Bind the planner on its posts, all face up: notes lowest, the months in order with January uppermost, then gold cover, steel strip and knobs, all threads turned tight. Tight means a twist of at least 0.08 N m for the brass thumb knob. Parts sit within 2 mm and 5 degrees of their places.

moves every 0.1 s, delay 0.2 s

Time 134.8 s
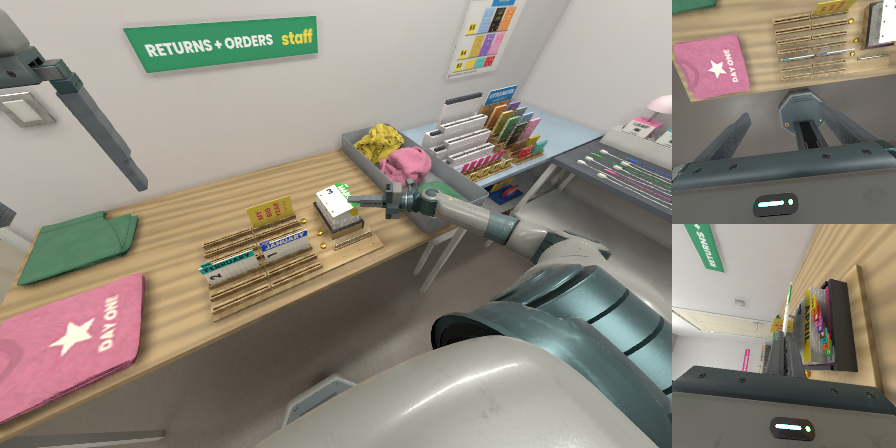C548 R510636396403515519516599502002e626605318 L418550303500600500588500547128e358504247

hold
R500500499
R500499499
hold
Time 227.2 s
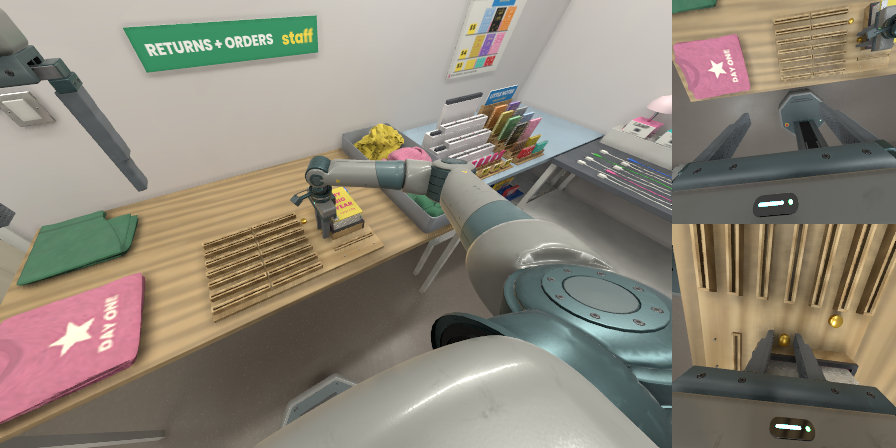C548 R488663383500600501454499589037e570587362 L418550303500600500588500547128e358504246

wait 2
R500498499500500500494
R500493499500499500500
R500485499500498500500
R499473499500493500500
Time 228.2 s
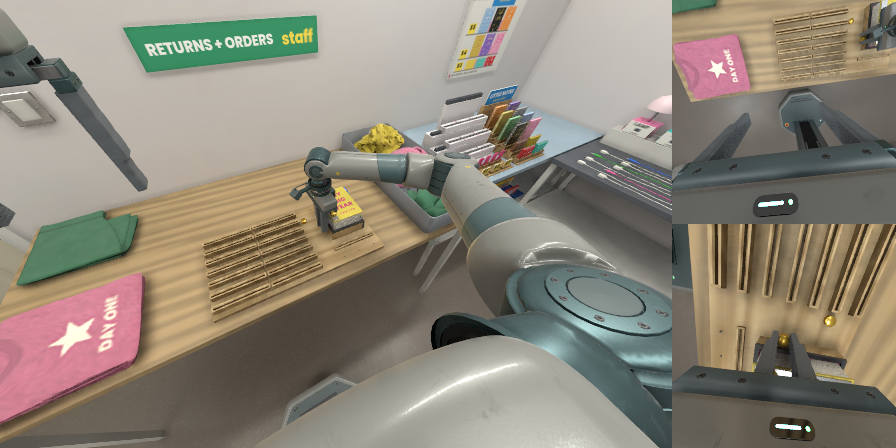C548 R487655383499600501447499585021e570584363 L418550303500600500588500547128e359504246

R499453500500476499500
R501464505500476499500
R504476510500477500500
R506488516500477500500
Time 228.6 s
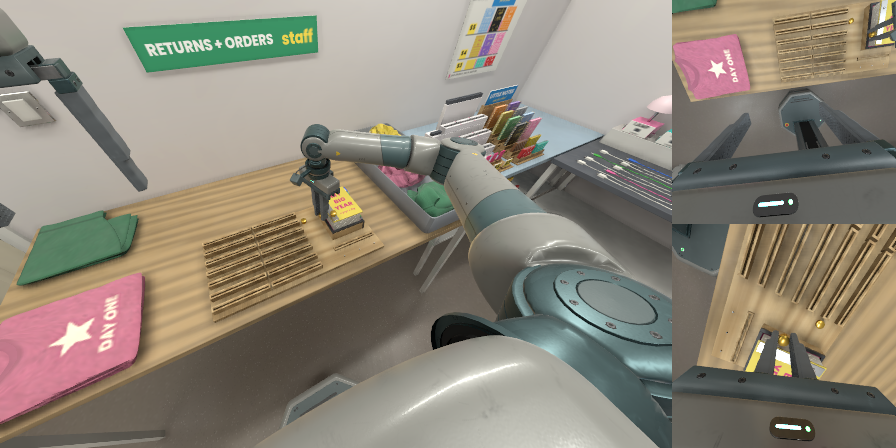C548 R487639383500600501428499569021e570576365 L418550303500600500588500547128e358504246

R508495518500477500500
R509498520500476500500
R509500519500477500500
R507501517501480500500
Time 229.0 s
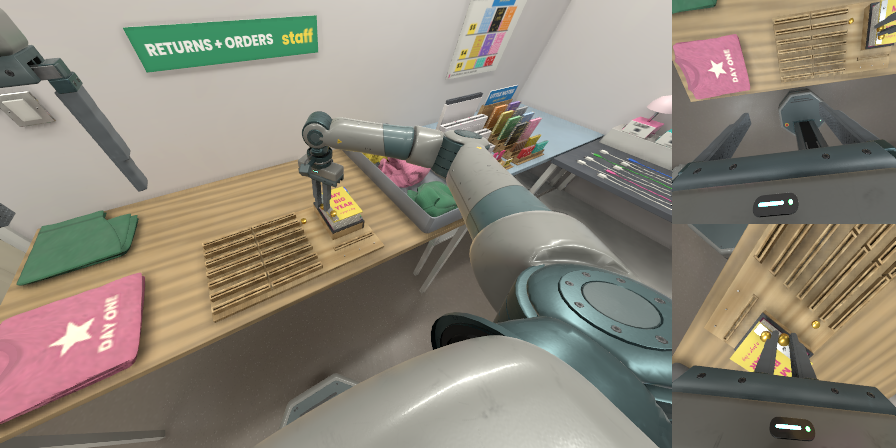C548 R489635388500600500412500548021e571572366 L418550303500600500588500547128e358504246

R506502514501484500500
R504504509501489500500
R502504504
hold
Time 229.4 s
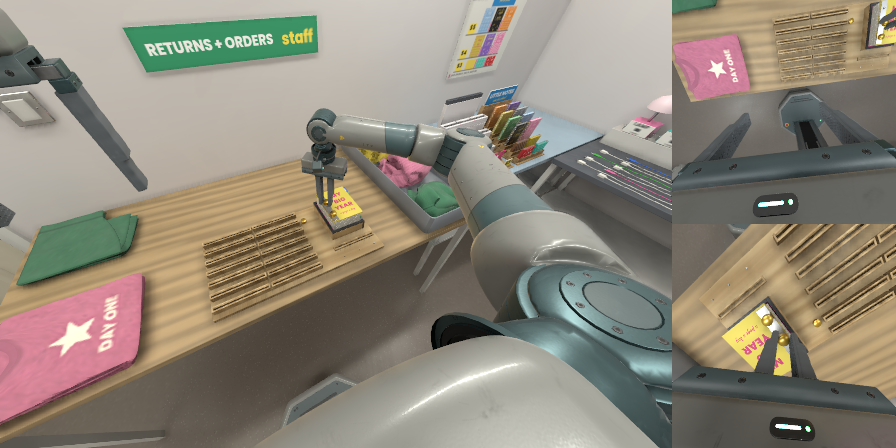C548 R491636393500600501404499528021e572571366 L418550303500600500588500547128e358504246

R500501499
hold
hold
R501500499
R501502499499501500500
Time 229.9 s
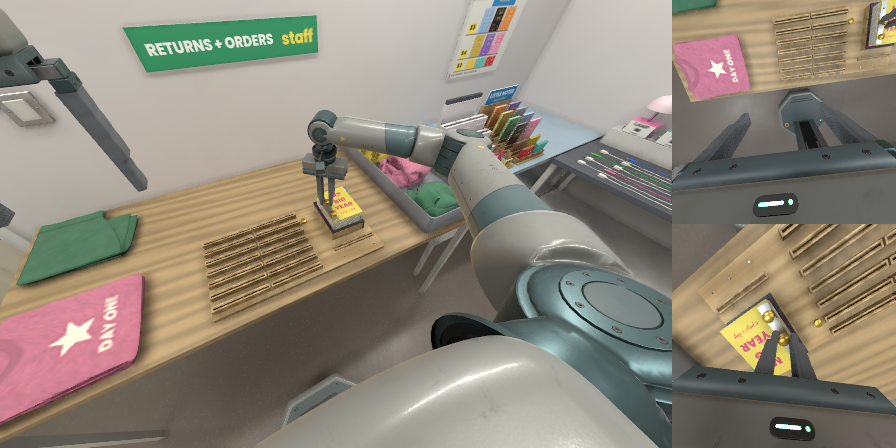C548 R491637394500600501403499524021e572572366 L418550303500600500588500547128e359504246

R501504500
R501506499
R500507499
R500506499500503500500
R500506499500522500500
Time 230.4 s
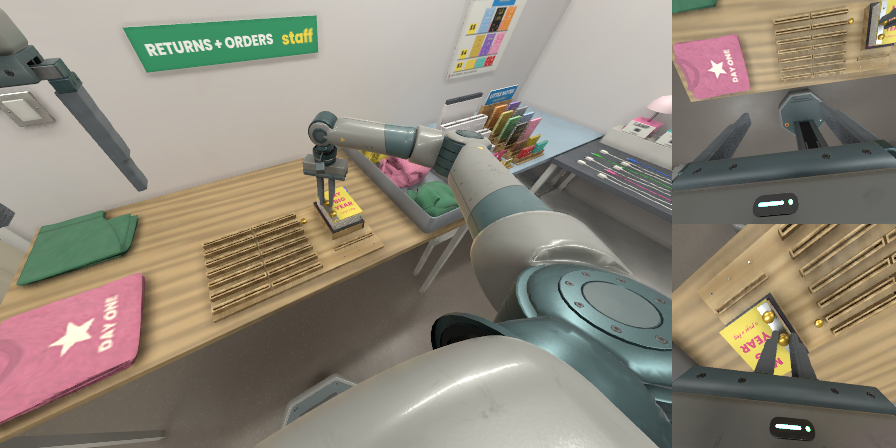C548 R491639394500600500403500525021e572572366 L418550303500600500588500547128e358504246

R499506500499544499500
R499505500499562499500
R499501499499569499500
R500500500501572500500
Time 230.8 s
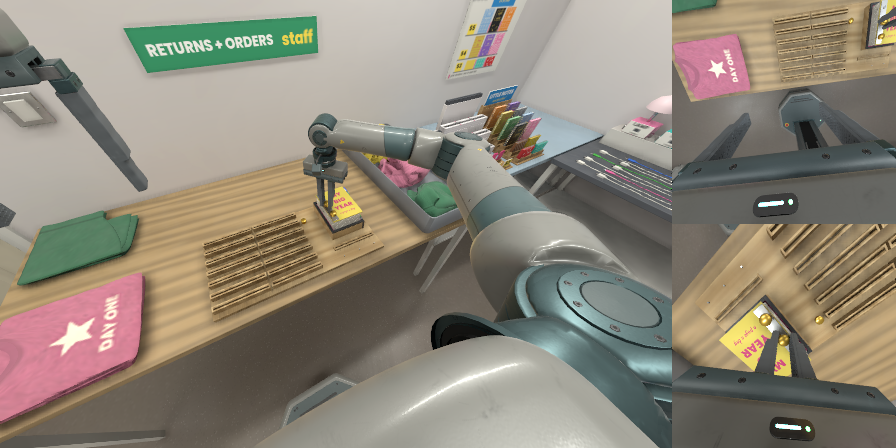C548 R491640395500600500409500542020e571574366 L418550303500600500588500547128e358504247

R500500500500573499500
R501500500500573499500
R501500500500573499500
R501500500500573499500e497506499
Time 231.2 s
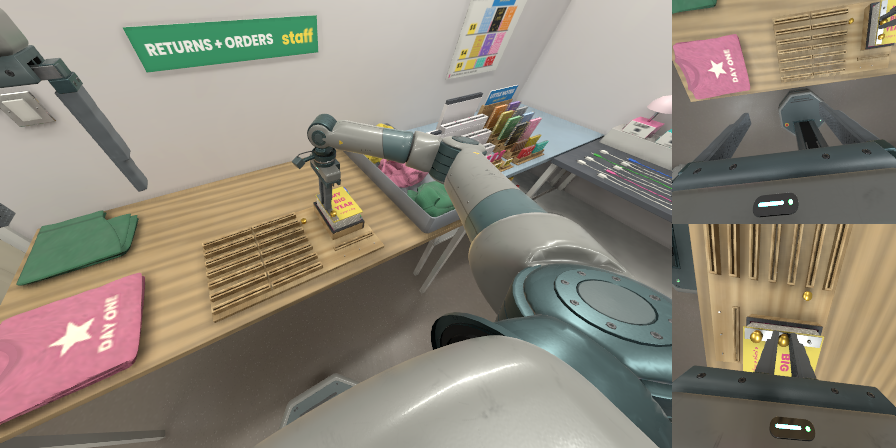C548 R491640395500600500465500594020e570576365 L418550303500600500588500547128e359504246

R502500500500573499500
R502500499500573499500
R502500499500573499500
R503500499500573499500
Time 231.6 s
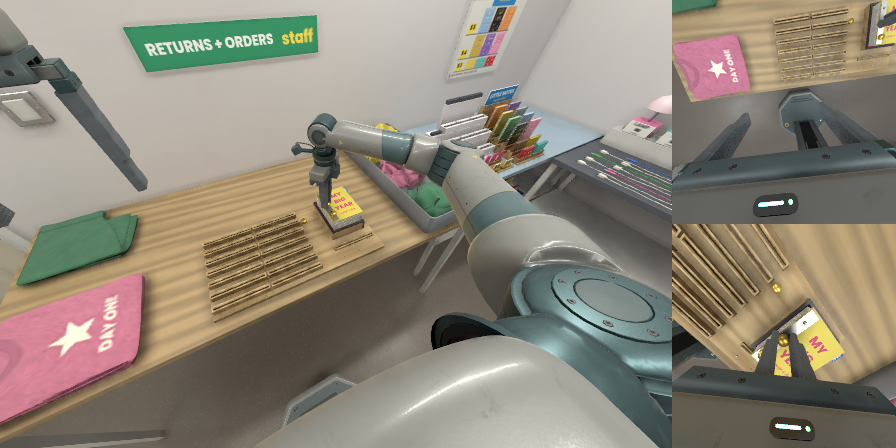C548 R491640396500600500543500590020e570578365 L418550303500600500588500547128e359504246

R503500498500573499500
R503500498500573499500
R503500497499573499500
R503500497499573499500
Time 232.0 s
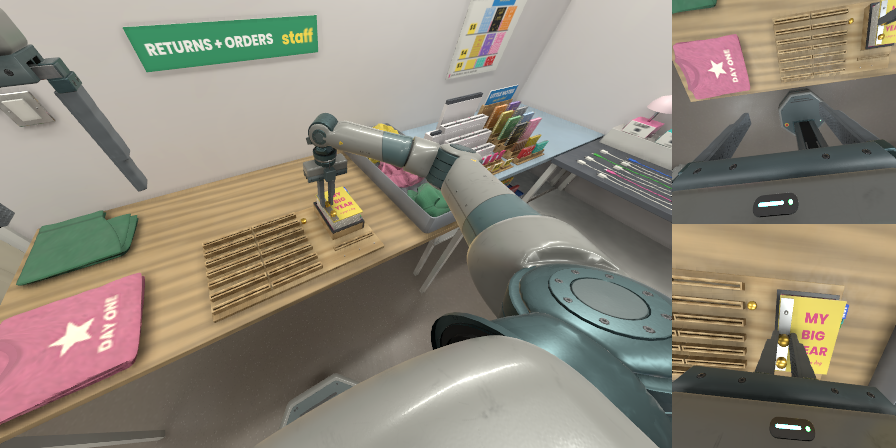C548 R491640396500600500595500531020e570580364 L418550302500600500588500547128e359504246

R502500496499573499500
R502500496499573499500
R502500496500573499500
R501500495499573499500
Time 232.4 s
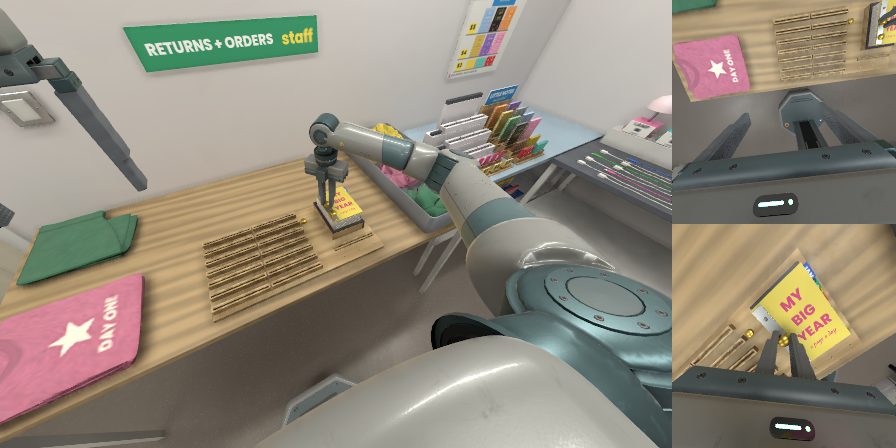C548 R492640396500600500588500453020e570583363 L418550302500600500588500547128e359504246

R501500495499570499500
R501500496499551500500
R500500497499529500500
hold
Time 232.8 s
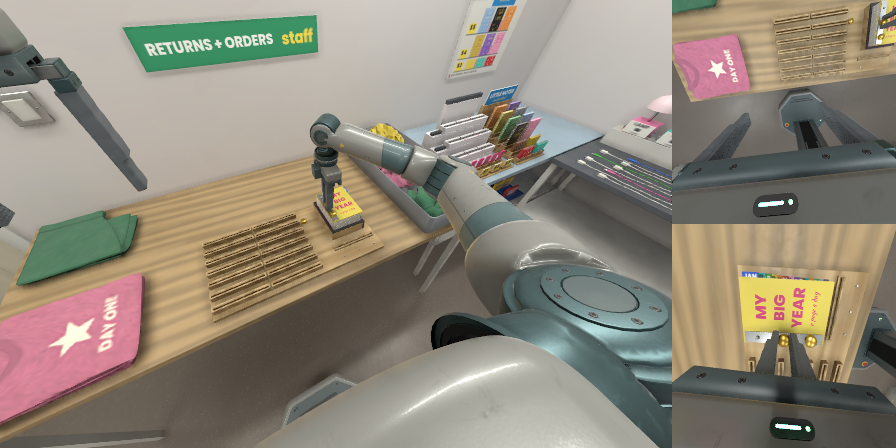C548 R492640396500600500528500404020e569587362 L418550303500600500588500547128e358504246

hold
hold
hold
R500500498500477500510
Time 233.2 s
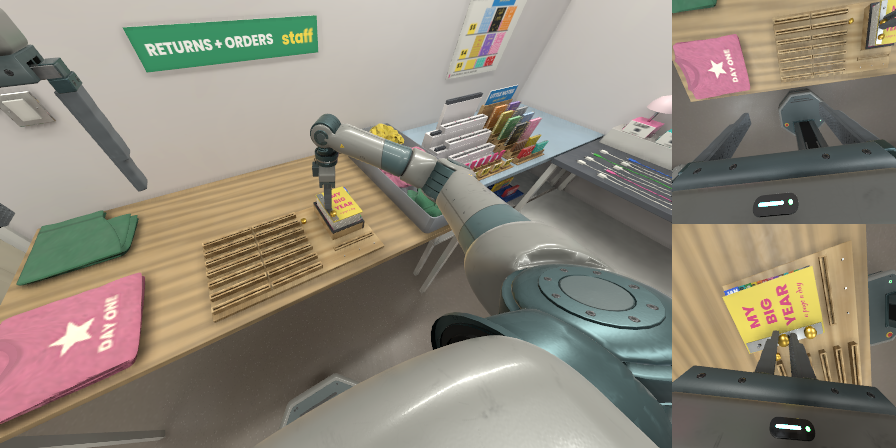C548 R492640396499600500503500400020e569588362 L418550303500600500588500547128e358504246

R500500499500455500500
R499499499500436500500
R499498500500429500500
R499498500500427500500
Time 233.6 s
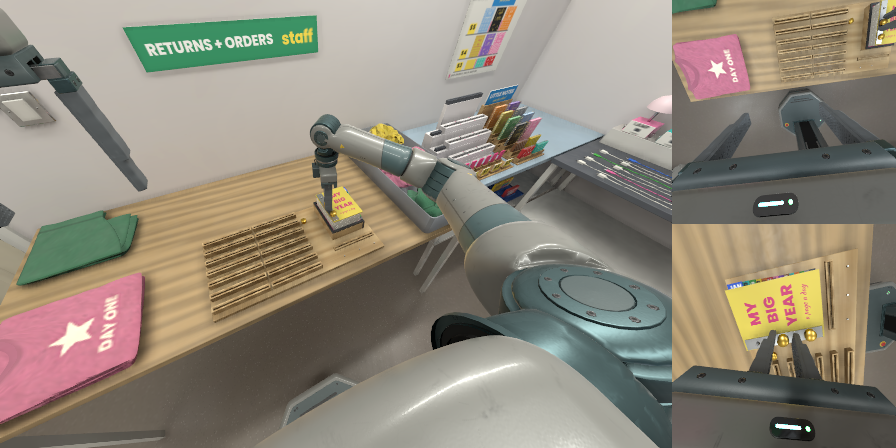C548 R492640395500600500521500402030e569588362 L418550303500600500588500547128e358504246

R499499500500427500500
R499498500500427501500
R499498499500427501500
R499499499500427501500
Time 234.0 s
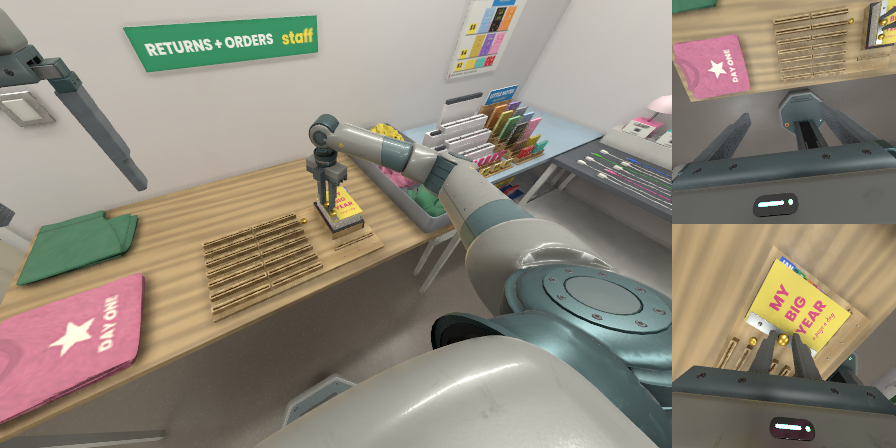C548 R492640396500600500584500446030e569584363 L418550303500600500588500547128e359504246

R499499498500427501500
R499499498500427500500
R499499498500427501500
R499498498500427501500
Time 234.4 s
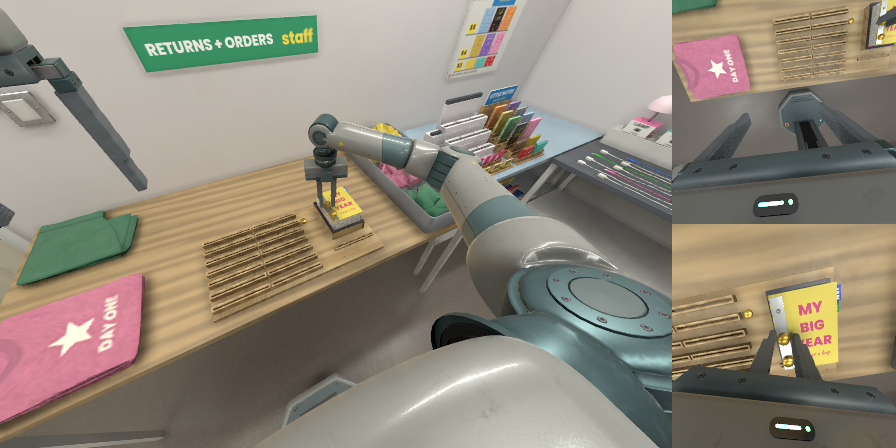C548 R492640396500600499597500524030e570581364 L418550303500600500588500547128e359504246

R500499498500427501500
R500499498500427500500
R500499498500427500500
R500499498500427500500
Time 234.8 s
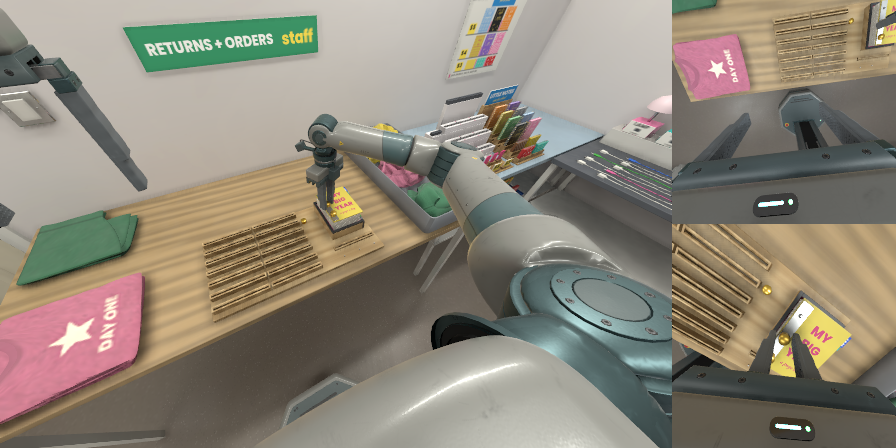C548 R491640395500600499550501587030e570578365 L418550303500600500588500547128e359504246

R500499498500427501500
R501499498500427501500
R501498499500427501500
R502498499500427500500
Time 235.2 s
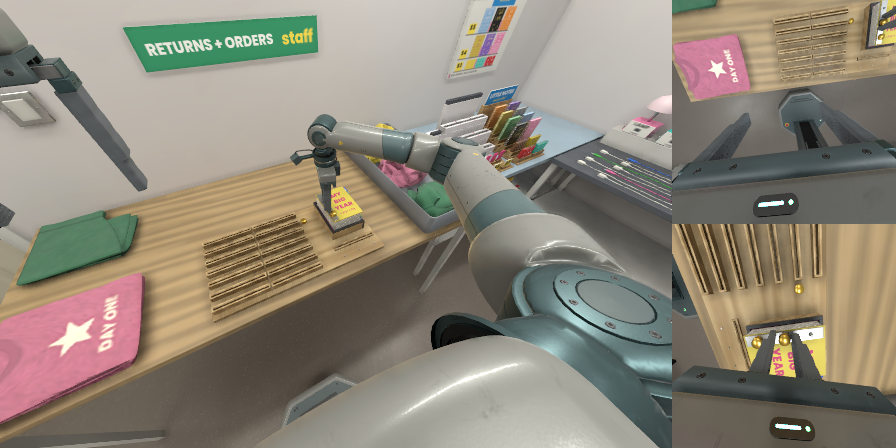C548 R491640395500600500472500596030e571576365 L418550303500600500588500547128e359504246

R501499499500427500500
R501499499500427500500
R500499499500426500500
R501499499500426500500
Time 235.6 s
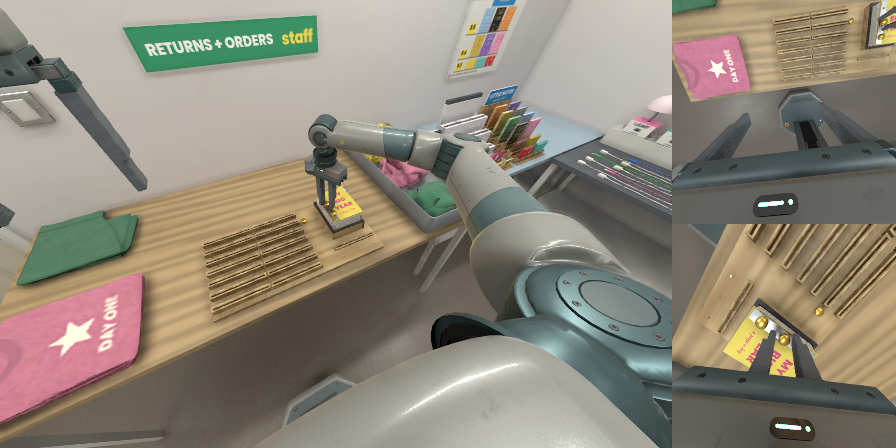C548 R492640395500600500411500545030e571574366 L418550303500600500588500547128e358504246

R500499499500427500500
R501499499500427500500
R500499500500434501486
R500498500500472501500
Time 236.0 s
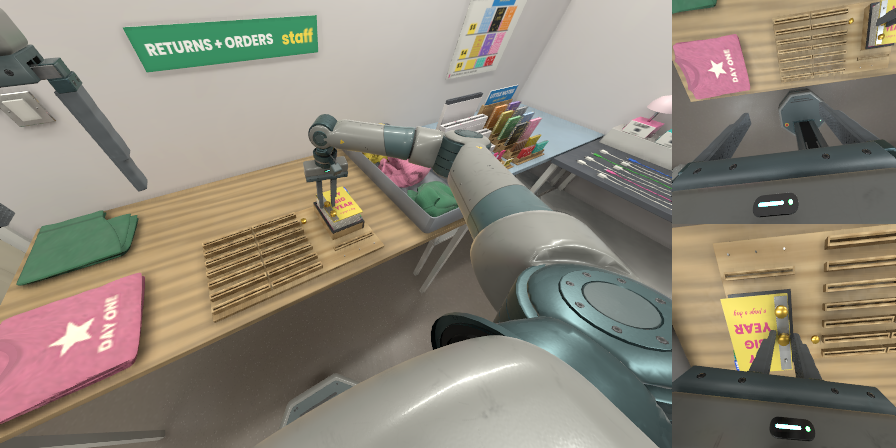C548 R492640395500600500406500466030e571572366 L418550303500600500588500547128e359504246

R500499499500516500500
R500498499500552500500e496500501
R500498499500568499495
R500498499500573500500
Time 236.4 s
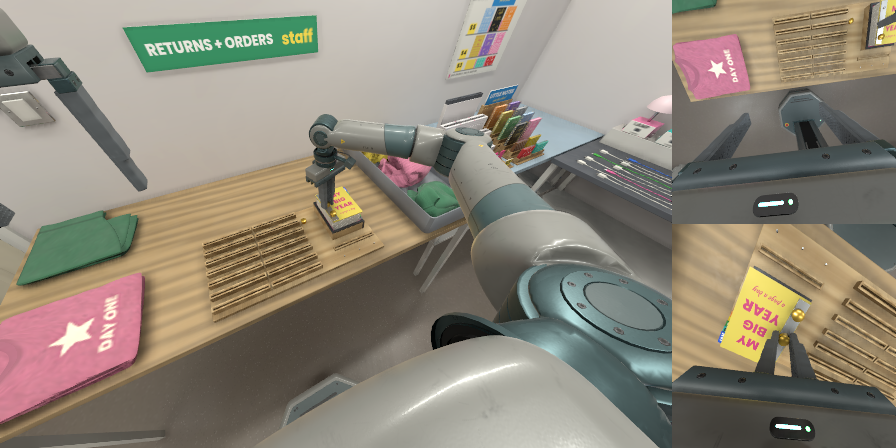C548 R492640395500600500429499430020e572571366 L418550303500600500588500547128e358504246

R500498499500574499500
R500498500500574499500
R501498500500574499500
R501498499500574499500
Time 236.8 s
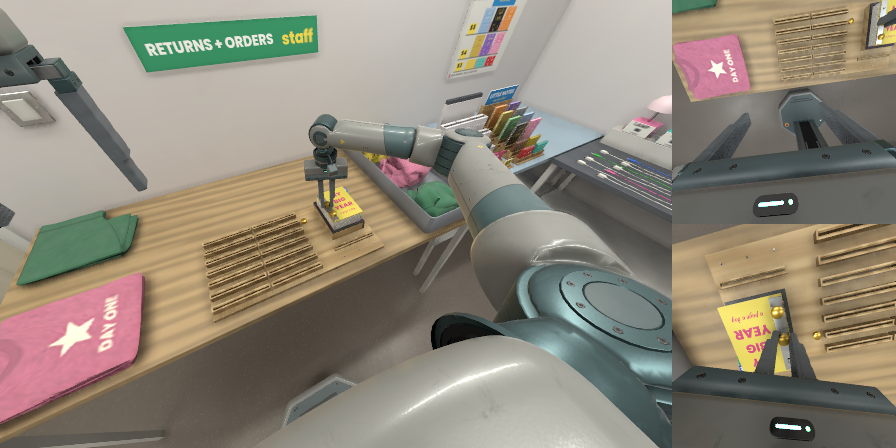C548 R492640395500600499400500499020e572572366 L418550303500600500588500547128e359504246

R501498499500574499500
R501498499500575499500
R502498498500575499500
R502498498500575499500
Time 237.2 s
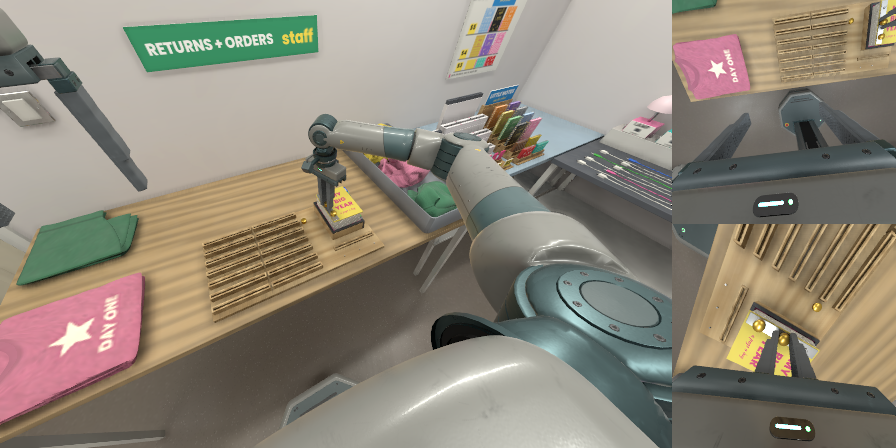C548 R491640395500600499431500572020e571574365 L418550303500600500588500547128e359504246

R502498498500574499500
R502498498500574499500
R502498498500574499500
R502498497500574499500
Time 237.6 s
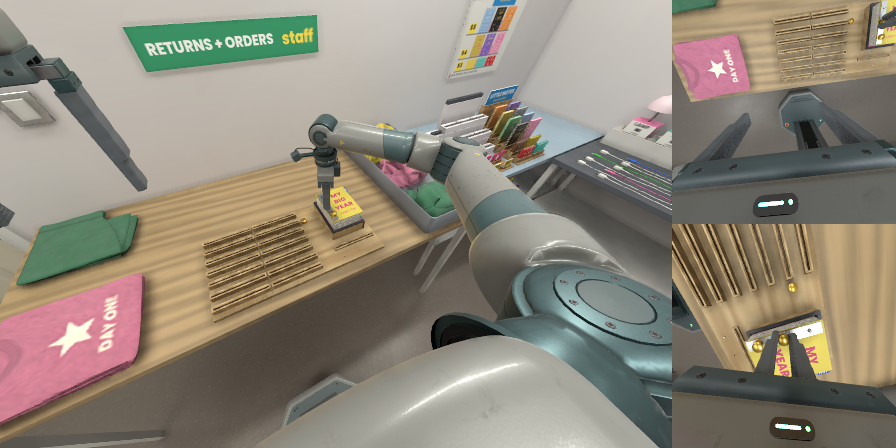C548 R491640395499600499507501600020e571576365 L418550302500600500588500547128e359504246

R502498497499574499500
R502498497499574499500
R501499497499574499500
R501499497499574499500
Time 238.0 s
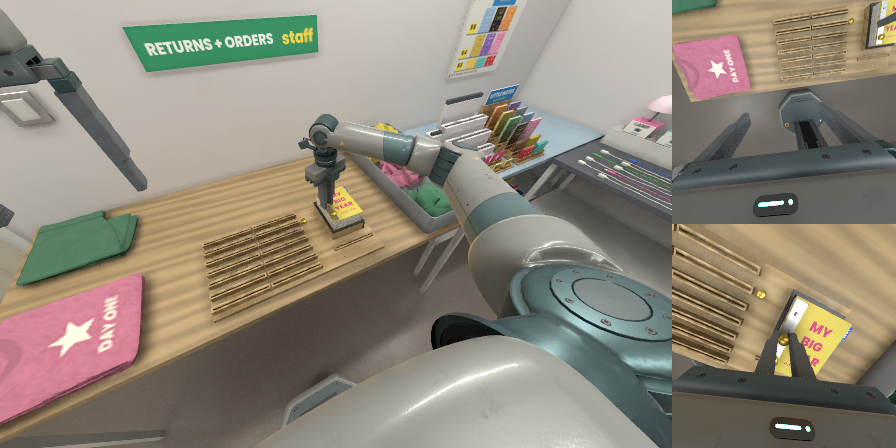C548 R491640395499600500578501563020e571579364 L418550302500600500588500547128e359504246

R501498496499574499500
R501498496499574499500
R501498496499574499500
R500498496499574499500
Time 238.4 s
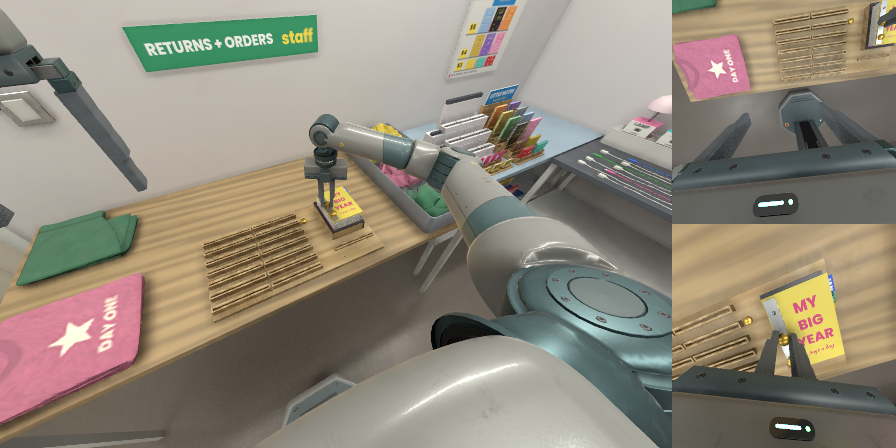C548 R492640396499600500599501486020e570582363 L418550302500600500588500547128e359504246

R500498496499574499500
R500498497499574499500
R500498497499570499500
R499498497499551500500
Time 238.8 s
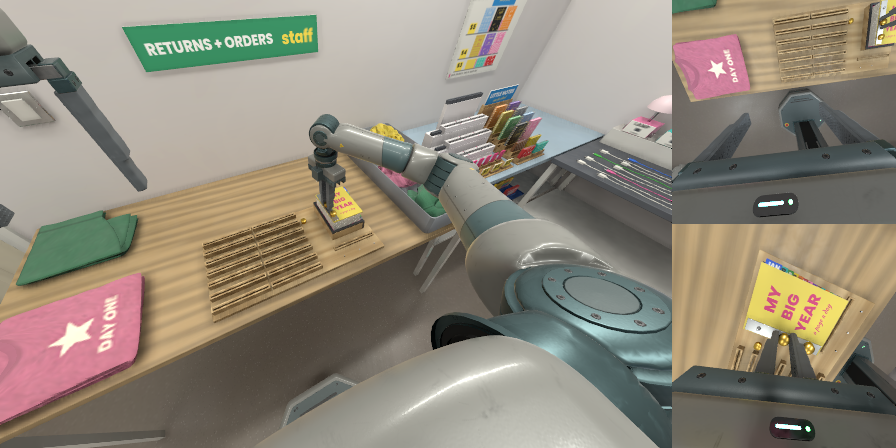C548 R492640395500600500557500418020e570585363 L418550302500600500588500547128e359504246

R499498497499529500500
hold
hold
R499498498500501500500
